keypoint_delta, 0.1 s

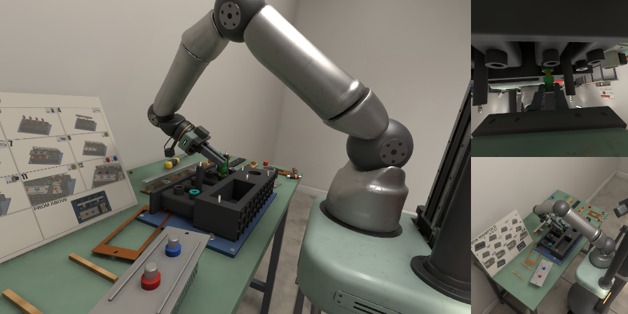R -21 191 653, 85 50 -17, 20 -1 98, 17. Base. Camera 311, 3 26 97, 99 -12 0

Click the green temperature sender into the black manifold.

R501510499504500517497500484
